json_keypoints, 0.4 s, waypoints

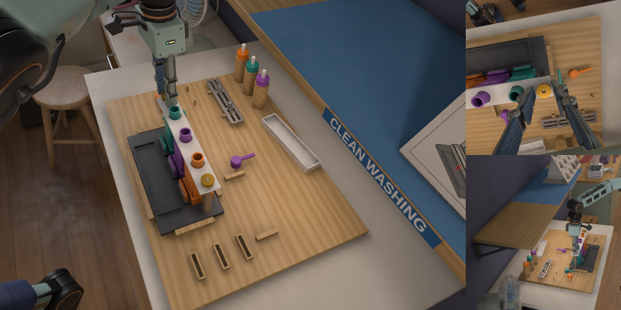R 576 96 160, 0 0 -100, 24 97 0, 34. Base. Camera 250 -398 671, 48 41 -78, 72 -69 8
{"arm": {"points": [575.7, 95.8, 279.7, 569.6, 69.2, 159.7, 582.6, 121.9, 159.7]}, "base": [0.0, 0.0, 0.000]}

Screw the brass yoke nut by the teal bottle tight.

{"arm": {"points": [576.2, 96.2, 279.4, 561.8, 85.0, 159.4, 590.2, 107.7, 159.3]}}
